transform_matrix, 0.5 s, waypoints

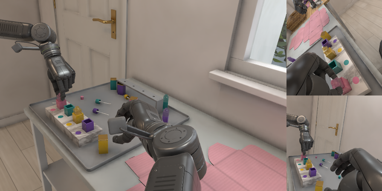R 431 -184 158, -9 71 -70, 66 57 50, 36, tips 15 21 124, 21 72 125, 4 72 125, -12 73 122, -28 75 109. L 458 195 82, 1 -1 -100, -1 100 -1, 6, tips 16 -32 124, 15 -62 125, 7 -45 63, -10 -42 56, -22 -41 51. Base. Camera 149 -551 472, 62 65 -44, 74 -68 5
right matrix: -0.749 0.657 -0.085 0.431 0.417 0.568 0.709 -0.184 0.514 0.496 -0.700 0.158; gripper: 0.036; thumb: 0.015 0.021 0.124; index: 0.021 0.072 0.125; middle: 0.004 0.072 0.125; ring: -0.012 0.073 0.122; little: -0.028 0.075 0.109
left matrix: -1.000 -0.010 0.015 0.458 -0.010 1.000 -0.009 0.195 -0.015 -0.010 -1.000 0.082; gripper: 0.006; thumb: 0.016 -0.032 0.124; index: 0.015 -0.062 0.125; middle: 0.007 -0.045 0.063; ring: -0.010 -0.042 0.056; little: -0.022 -0.041 0.051
base: 0.000 0.000 0.000

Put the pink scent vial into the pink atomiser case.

right matrix: -0.746 0.662 -0.079 0.431 0.424 0.563 0.710 -0.185 0.514 0.496 -0.700 0.158; gripper: 0.037; index: 0.021 0.072 0.126; middle: 0.004 0.073 0.125; little: -0.027 0.075 0.109
left matrix: -1.000 -0.010 0.015 0.458 -0.010 1.000 -0.009 0.195 -0.015 -0.009 -1.000 0.082; gripper: 0.008; thumb: 0.016 -0.031 0.124; index: 0.015 -0.064 0.125; ring: -0.010 -0.043 0.056; little: -0.021 -0.041 0.051
